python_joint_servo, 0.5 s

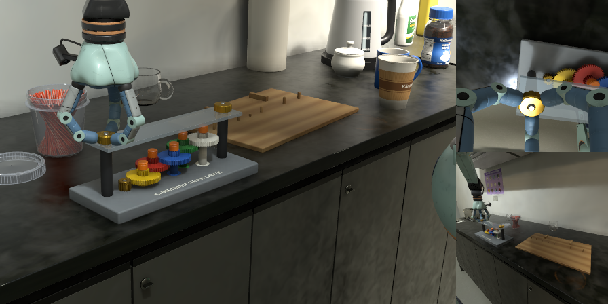R joints -56 48 71 -8 56 168, 328 522 104, 0 0 -100, -30 -95 0, 23, tips 0 -20 132, 17 10 132, -17 10 132. Torso joints 274. Base. Camera -505 1048 447, 69 -64 -34, -67 -74 3
arm.servo_j([-0.985, 0.842, 1.240, -0.138, 0.982, 2.936])
arm.gripper.move(0.023)
arm.move_thumb(0.000, -0.020, 0.132)
arm.move_index(0.017, 0.010, 0.132)
arm.move_middle(-0.017, 0.010, 0.132)
torso.move(0.274)
base.move(0.000, 0.000, 0.000)

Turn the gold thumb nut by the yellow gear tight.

arm.servo_j([-0.986, 0.844, 1.234, -0.137, 0.987, 2.812])
arm.gripper.move(0.025)
arm.move_thumb(0.000, -0.022, 0.132)
arm.move_index(0.019, 0.011, 0.132)
arm.move_middle(-0.019, 0.010, 0.132)
